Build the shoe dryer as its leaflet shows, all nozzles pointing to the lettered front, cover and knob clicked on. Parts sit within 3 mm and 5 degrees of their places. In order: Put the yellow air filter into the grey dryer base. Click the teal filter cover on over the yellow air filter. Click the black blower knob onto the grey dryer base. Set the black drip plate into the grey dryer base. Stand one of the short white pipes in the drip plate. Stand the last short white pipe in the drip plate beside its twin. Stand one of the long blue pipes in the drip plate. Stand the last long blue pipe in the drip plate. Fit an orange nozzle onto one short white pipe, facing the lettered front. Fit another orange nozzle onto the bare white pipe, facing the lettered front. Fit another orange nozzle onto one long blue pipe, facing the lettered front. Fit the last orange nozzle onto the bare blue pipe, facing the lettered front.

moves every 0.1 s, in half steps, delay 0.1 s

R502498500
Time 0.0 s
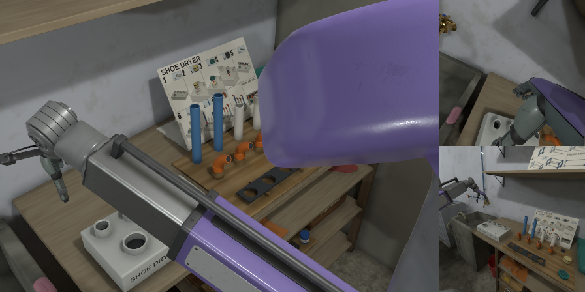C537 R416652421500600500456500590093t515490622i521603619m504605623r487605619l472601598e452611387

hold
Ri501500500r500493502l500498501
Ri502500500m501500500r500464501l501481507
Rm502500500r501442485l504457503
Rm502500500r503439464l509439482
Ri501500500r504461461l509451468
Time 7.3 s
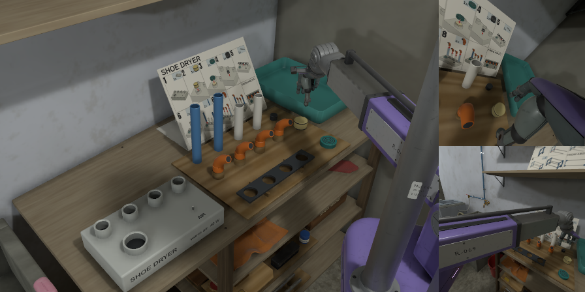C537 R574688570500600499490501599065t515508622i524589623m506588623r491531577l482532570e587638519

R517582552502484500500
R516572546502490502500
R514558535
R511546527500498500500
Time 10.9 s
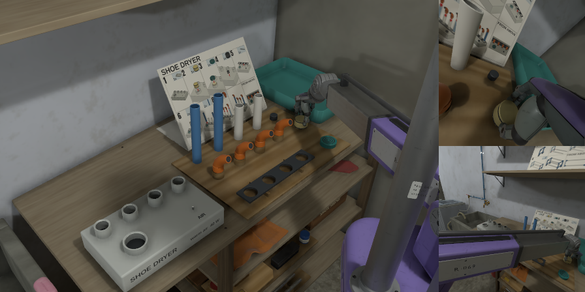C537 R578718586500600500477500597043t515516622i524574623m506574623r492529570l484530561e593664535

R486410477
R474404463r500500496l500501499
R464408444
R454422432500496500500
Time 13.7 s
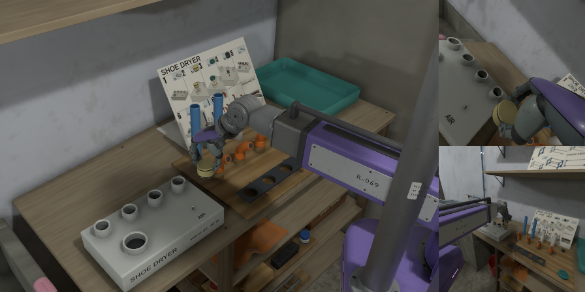C537 R490687476501600500416500554042t516516622i524574623m506573623r492529564l483531557e535637449

R429510414500480502500
R428510415498482502500
R428510415498484500500
R428510415500484500500
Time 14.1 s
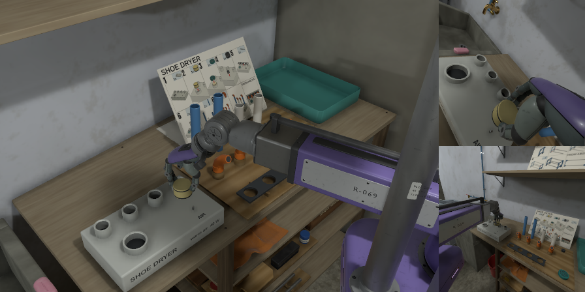C537 R474690458500600500409500542042t516516622i524574623m506573623r492529564l483531557e523639437

R431510414500486502500
R430512416498486502500
R437512423498490502500
R441512432500492502500
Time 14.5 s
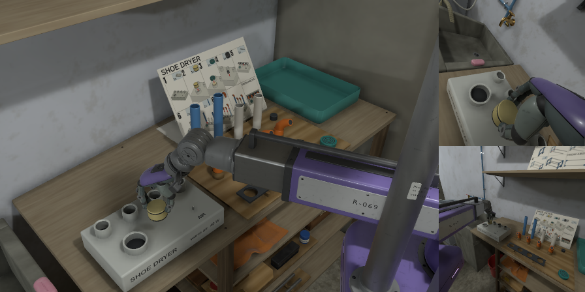C537 R460692441501600500405501532042t516516622i524574623m506573623r492529564l483531557e511641426

R453514445
R467516459
R482516476
R494514491
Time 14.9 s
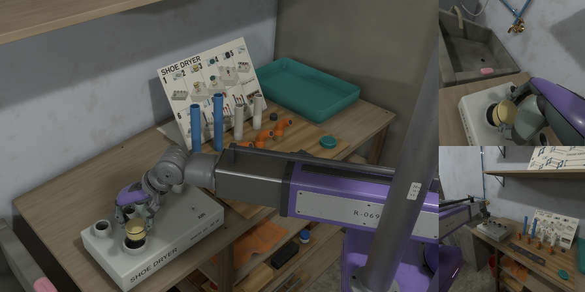C537 R449696429500600500404500529042t516516622i524574623m506573623r492529564l483531557e501644417

R500508500
hold
hold
Rt501524495
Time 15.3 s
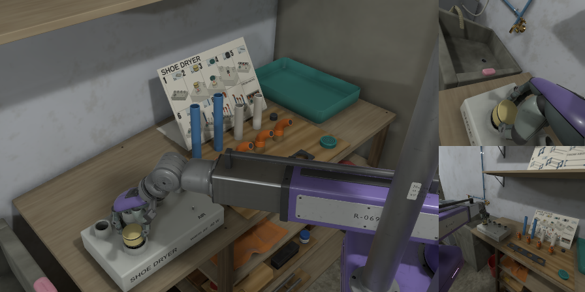C537 R448698427500600500404500529042t516516622i524574623m506573623r492529564l483531557e500646416

hold
hold
hold
R502498502
hold
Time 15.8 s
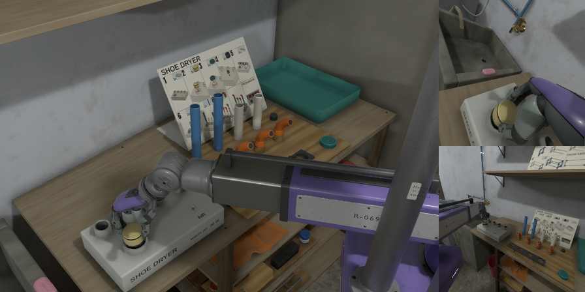C537 R448698428500600500404500529042t515516622i524574623m506573623r492529564l483531557e500646416

R504498503
hold
hold
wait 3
R502500502498500502500
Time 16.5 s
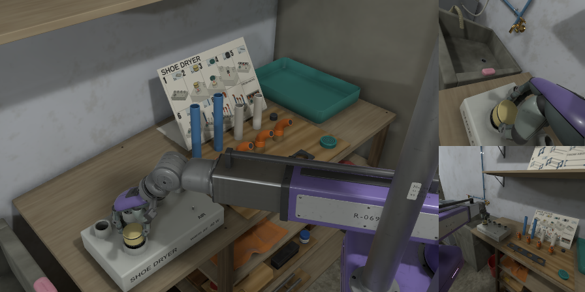C537 R448698428500600500404500529042t515516622i524574623m506573623r492529564l483531557e500646416

R503502507493500503500
R502506509491500502500
R503508507
R502510500
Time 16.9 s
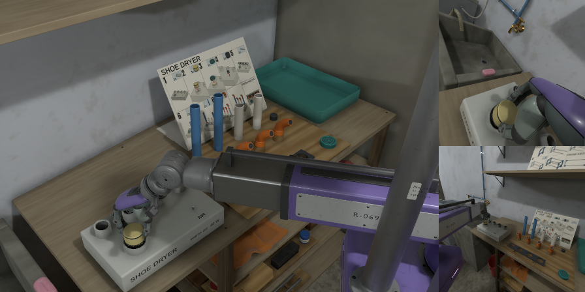C537 R448699429499600496404500529042t515516622i524574623m506573623r492529564l483531557e501647419

R502510498
R502512500
R502510500
R502510500
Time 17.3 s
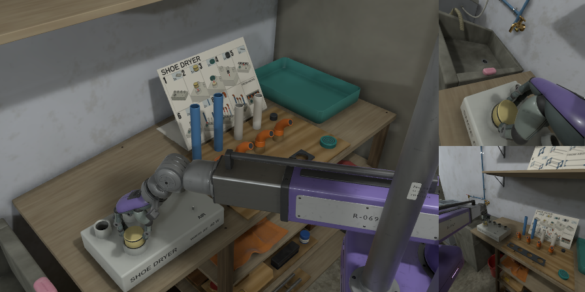C537 R448702429499600496404500529042t515516622i524574623m506573623r492529564l483531557e501650419

R502508500
R502508500
R504508501
hold
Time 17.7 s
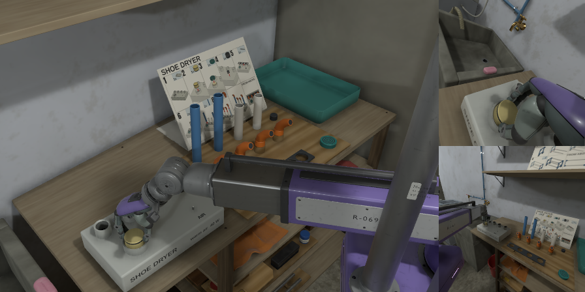C537 R448704429499600496404500529042t515516622i524574623m506573623r492529564l483531557e501651419

hold
Rt503524494
hold
Rt502518496i498490499m500492498
Rt500506499i499497499m500497499r500500499
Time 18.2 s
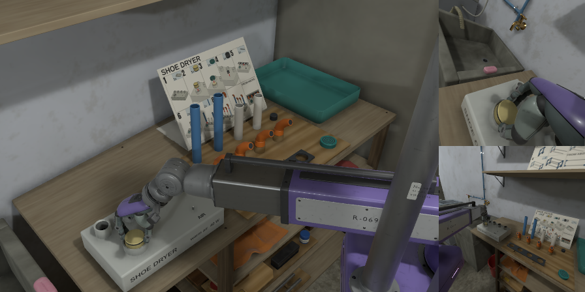C537 R448704429499600496404500529042t516516622i524574623m506573623r492529564l483531557e501652419

R502496500t499500500i500501500m500501500r500499500
Rt500499500r499500500
Ri500501500m500501500r500501500
Rt500499500m500501500r500501500
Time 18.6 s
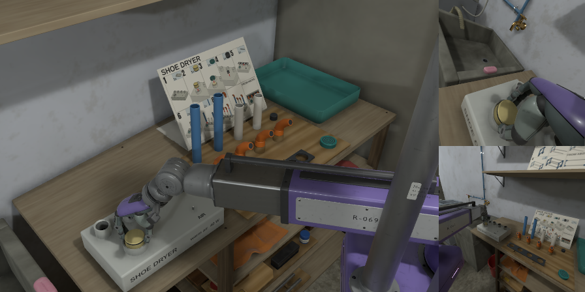C537 R448704429499600496404500529046t515514622i524576623m506574623r492528565l483531557e501652419

Rt500497500i500503500m500503500
Rt500494500i500507500m500508500r500500503l500500502
R502496500t500493500i500510500m500511500r499501505l499500505
R502486500t500492500i500511500m500512500r499501506l499501510
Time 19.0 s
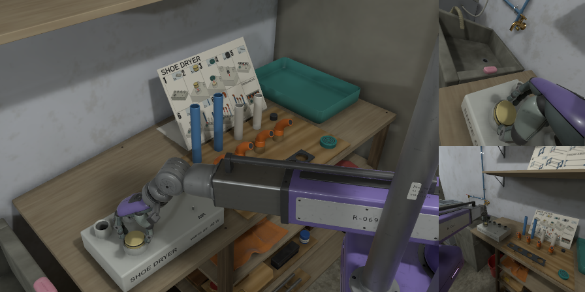C537 R448704429499600496404500529052t515511622i524579623m506578623r493529566l484531557e501652419

R504474503t500492500i500511499m500511500r499501506l499500506
R508458510500502500500t500491500i500510499m500511500r499502505
R521448520500506500500t500490500i500510498m500511500r500501503l500501502
R541450542500512500500m500508500r500501503l500501502
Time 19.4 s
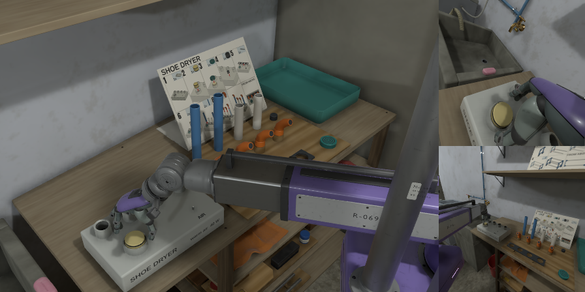C537 R449700429499600496404500529077t515501622i524593622m506592623r491531574l482531565e501648419

R561458564500518500500t500497500r500500503l500501506
R577468579500522500500l500501505
R582476582500524500500
R588484585500526498500
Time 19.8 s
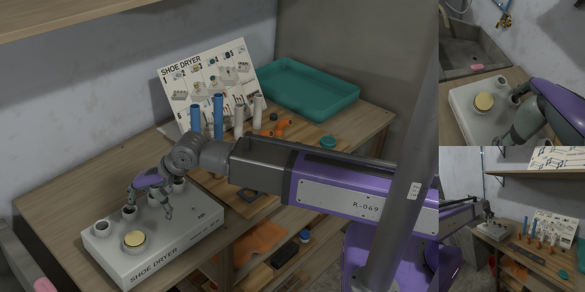C537 R459691441498600496408500540090t515494622i524599621m506600623r491531578l482532569e511641426

R588490585500530498500
R588492583502532498500
R589496582502532498500
R591498582503534496500
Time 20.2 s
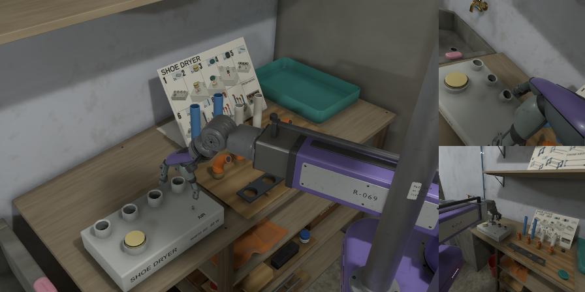C537 R479688460497600496420500560090t515495622i524599621m506600623r491531578l482532570e529638437

R591500582503536496500
R591502580502536498500
R593504580502536498500
R593504580502536498500
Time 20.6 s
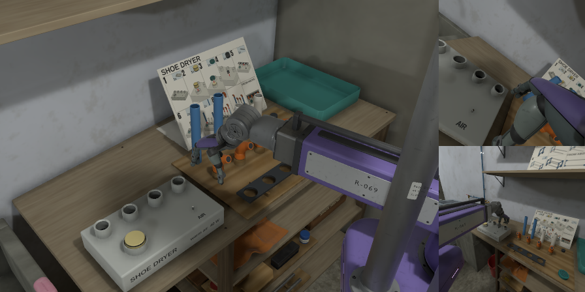C537 R495689475498600497435501576090t515495622i524599621m506600623r491531578l482532570e538639442

R591506578503534496500
R593508578501534496500
R593510578500534498500
R594512576502534498500
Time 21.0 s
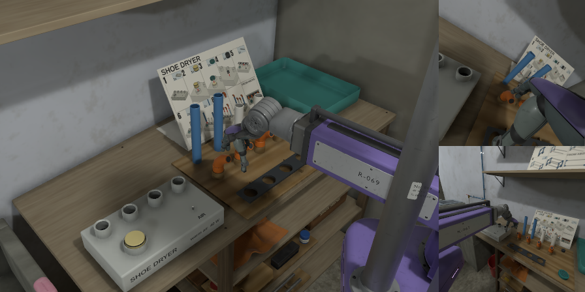C537 R514690491498600498455501589090t515495622i524599621m506600623r491531578l482532570e549640451

R594514576503532496500
R594516576503530496500
R594516576502526498500
R594516574502524498500
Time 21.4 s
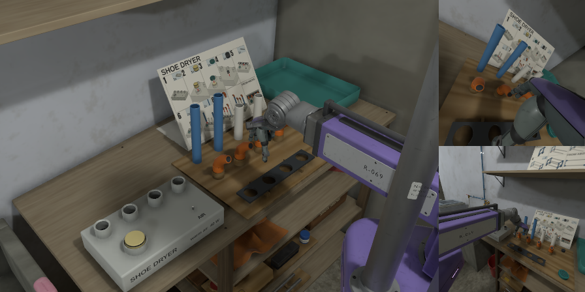C537 R533693506499600499476501597090t515495622i524599621m506600623r491531578l482532570e560642461

R594518574500522498500
R594520574500516498500
R594522574502512498500
R592524572
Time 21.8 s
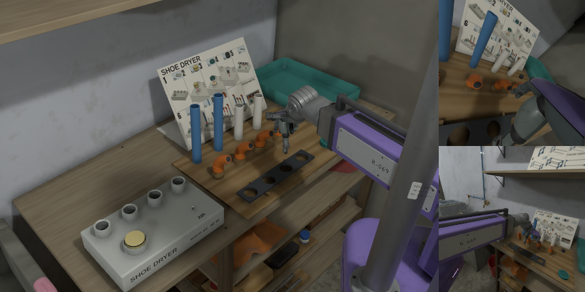C537 R555697524499600499492501600090t515495622i524599621m506600623r491531578l482532570e575646476

R592526572
R592528572
R594528572
R593532570
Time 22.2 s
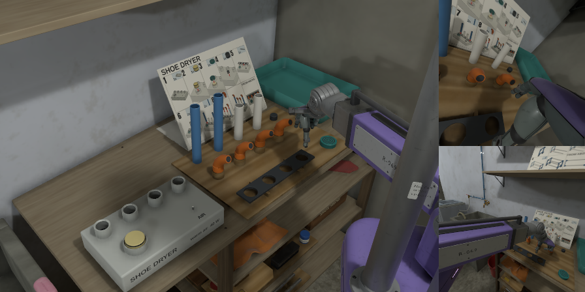C537 R571702537499600500494500600090t515495622i524599621m506600623r491531578l482532570e586650486

R589534569
R582536564
R573536556
R557536543
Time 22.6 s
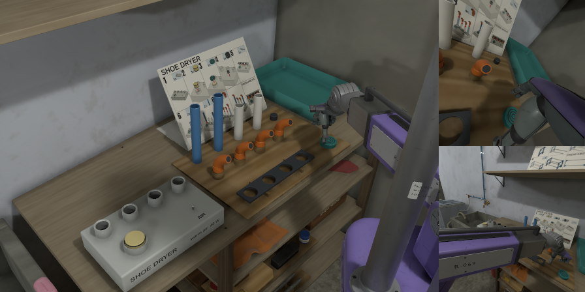C537 R591711553499600500494500600090t515495622i524599621m506600623r491531578l482532570e603658502

R545532533
R525526517
R513518506
R504508499
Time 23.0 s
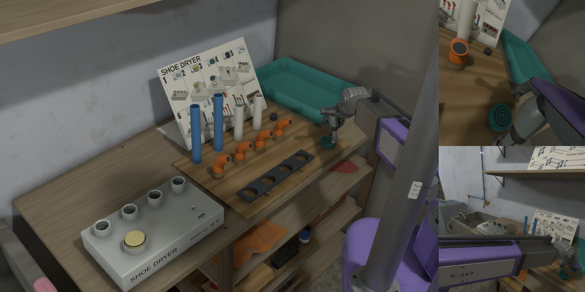C537 R599717559499600500494500600090t515495622i524599621m506600623r491531578l482532570e607662506

R501502496
hold
R500498498
hold
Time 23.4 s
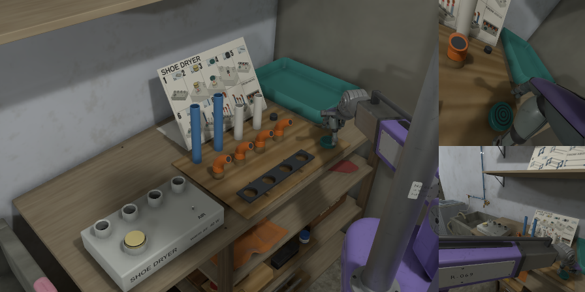C537 R599718559500600500494500600090t515495622i524599621m506600623r491531578l482532570e607663506

hold
hold
R501498496
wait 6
R503502496t500502500i500497501m500497500
R503508496t500505500i500494502m500494500
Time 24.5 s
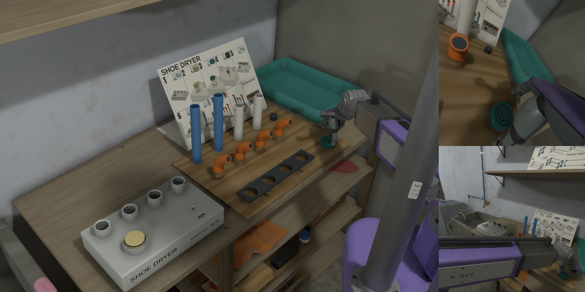C537 R599718558500600500494500600090t515495622i524599621m506600623r491531578l482532570e607663506

R502520498t500509500i500491502m500491500
R500526498t500510500i500489502m500489500
R500522498t500510500i500489501m500489500
R500514498t499509500m500489500
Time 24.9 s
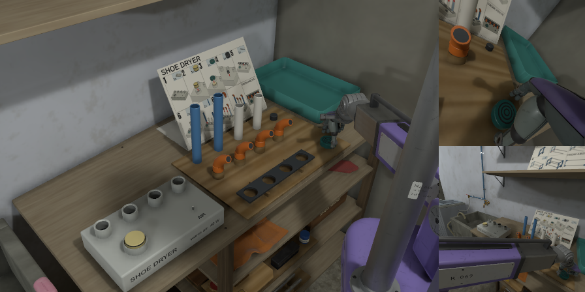C537 R599722558500600500494500600073t516503622i524590623m506591623r491531578l482532570e607667506

R502508498t499508500m500495500
Rt500507500i500496500m500495500
Ri499500500m500499500
Rt501505499i499494500m500493499r500499498l501500499
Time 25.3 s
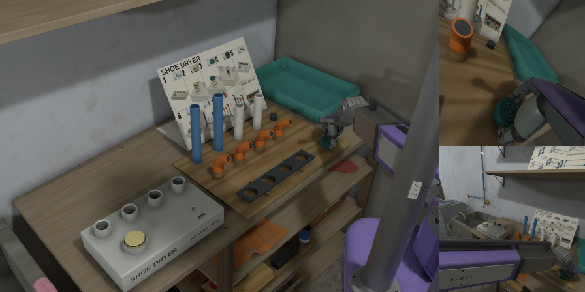C537 R599724558500600500494500600055t515512623i524582623m506582623r491531578l482532570e607669506

Rt501517497i499489500m500487497r500499496l501499496
Rt502526494i499484499m500483496l502499496
Rm500485496r500499496l502499496
Rt502530492i498483498m500482496r500499496l502500496
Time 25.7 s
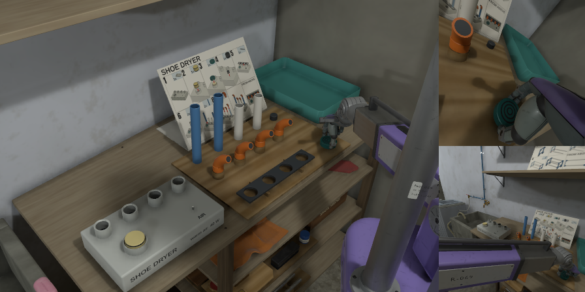C537 R599724558500600500494500600052t516513622i524579623m506579623r492530575l483531566e607669506

R502496498t501530492r500499496l501499496
R500486498r500499496l501499496
R499474496r500499496l500499496
R486460487
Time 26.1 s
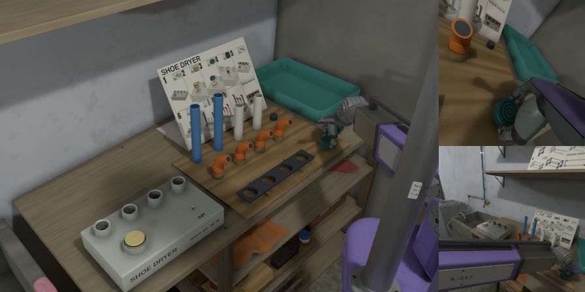C537 R599724558500600500494500600051t515513622i524579623m506579623r492529572l484530562e607668506

R470450474t502529492r500499496
R447448458500498500500r500499496l500501498
R429452442500496500500
R415456433500490500500r500500496
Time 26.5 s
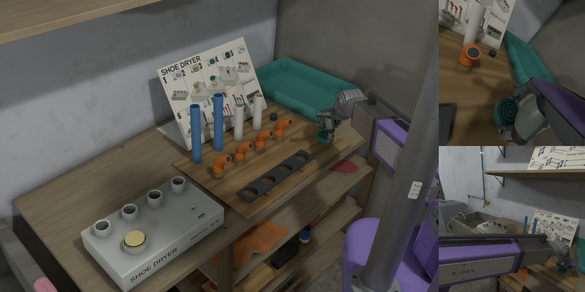C537 R590714552500600500493500600051t515513622i524579623m506579623r492528567l483530558e599658498

R413462429498486500500
R412466429498482500500
R411470431500480502500
R412474429500478502500
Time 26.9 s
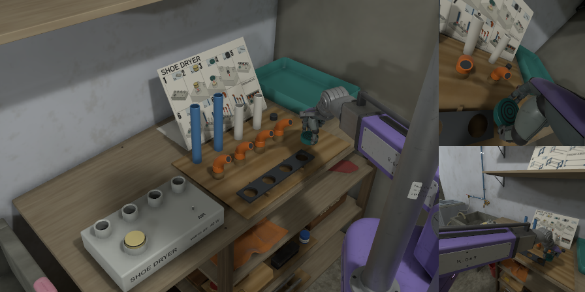C537 R575707540501600500485500599051t515513622i524579623m506579623r492528565l483531557e589653489

R412478429500478502500
R412480429500476502500
R412480429498474502500
R410482426498472502500
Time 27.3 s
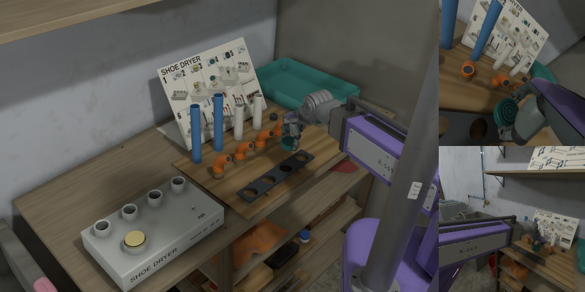C537 R556702525500600500469500595051t515513622i524579623m506579623r492528565l483531557e578650477

R410484424500472502500
R410484426500472502500
R410484424500470502500
R412486427498470502500
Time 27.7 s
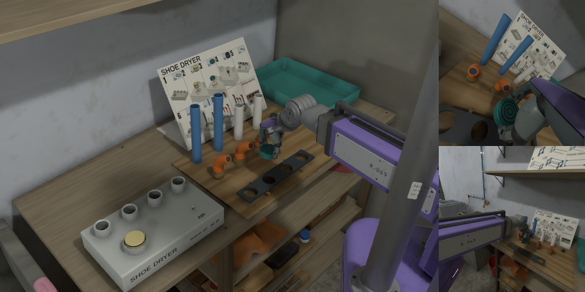C537 R537699510500600500452500587051t515513622i524579623m506579623r492528565l483531557e567647466

R412488425498470502500
R412490425500468502500
R412490425500468502500
R410490424498470502500
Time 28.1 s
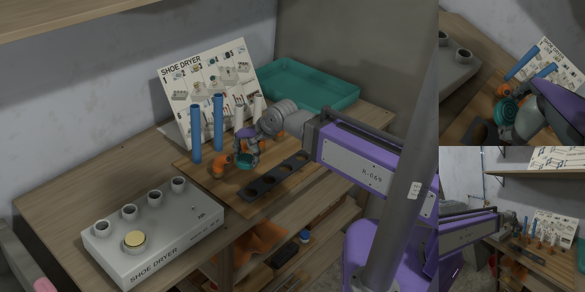C537 R518697495501600500434500575051t515513622i524579623m506579623r492528565l483531557e556645457

R411492422498470502500
R413492423500472502500
R415492423500472502500
R413492421498472502500
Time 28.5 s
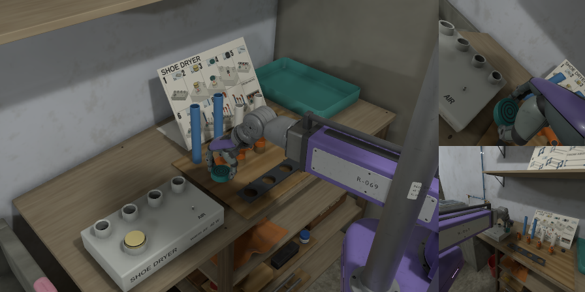C537 R500695479501600500420500560051t515513622i524579623m506579623r492528565l483531557e544644449

R413494421498474502500
R413496421500476502500
R415496419500478502500
R418496418498480502500
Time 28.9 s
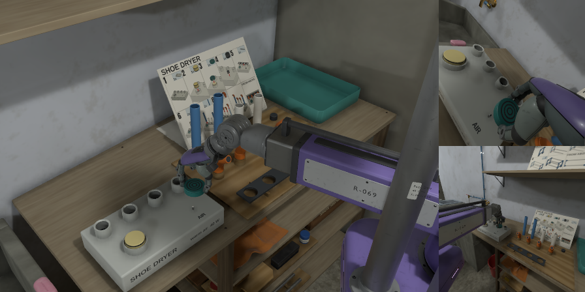C537 R482694463500600500410500544051t515513622i524579623m506579623r492528565l483531557e530643440

R418498418498480502500
R418500418500482502500
R420500418500486502500
R425502421
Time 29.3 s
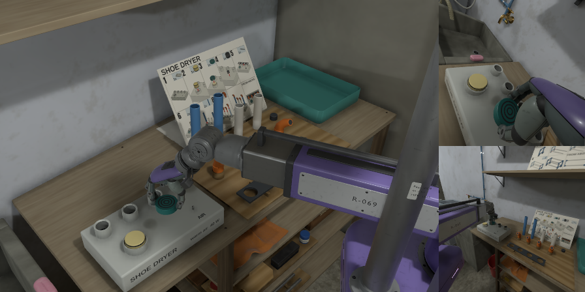C537 R465694446500600500405500532051t515513622i524579623m506579623r492528565l483531557e515643430

R436506429
R450514442
R463518457
R480518476
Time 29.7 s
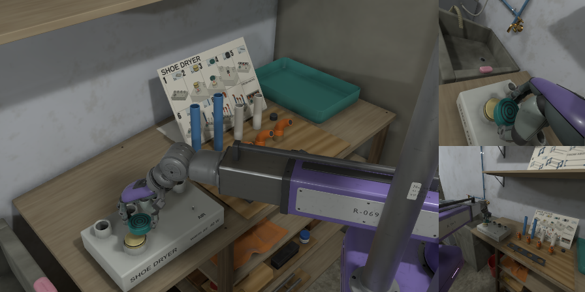C537 R451696431500600500404500529051t515513622i524579623m506579623r492528565l483531557e503644419

R492514490
R500508500
hold
R504500501
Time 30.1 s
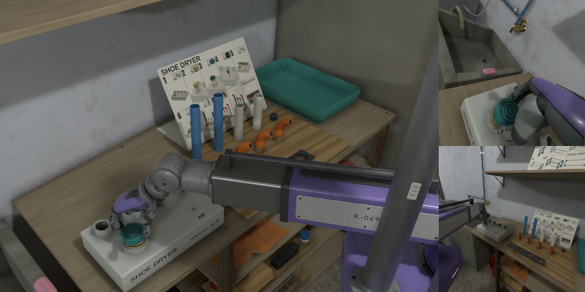C537 R448699428500600500404500529051t515513622i524579623m506579623r492528565l483531557e500647417

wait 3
R502498502
hold
R502498502
hold
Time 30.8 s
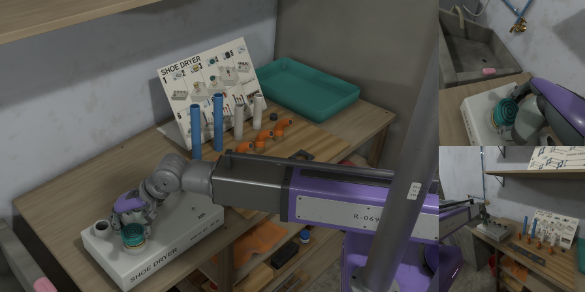C537 R448699428500600500404500529051t515513622i524579623m506579623r492528565l483531557e500647417

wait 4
R504500501
R506504501500500498500
R506508503
R504510501
R502510500
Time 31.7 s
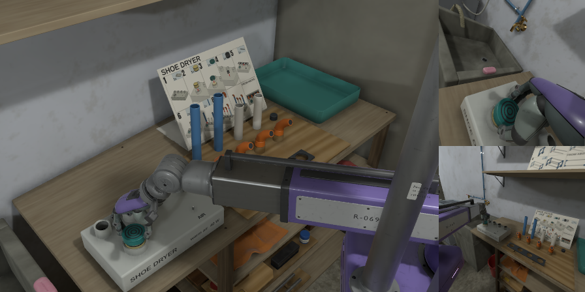C537 R448700428501600500404501529051t515513622i524579623m506579623r492528565l483531557e500648417

R502508500
R502504500
R502504500
R502504500
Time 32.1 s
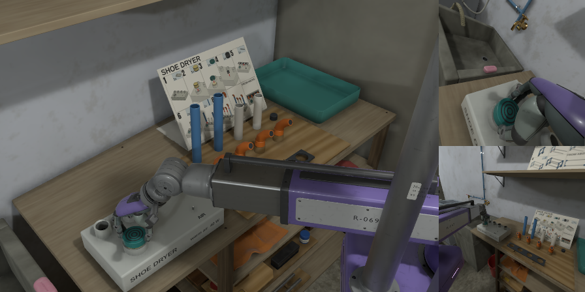C537 R448703428501600500404501529051t515513622i524579623m506579623r492528565l483531557e500650417

R502504500
R502502500
hold
hold
R502502500t502534490i499481497m499480494r500501498
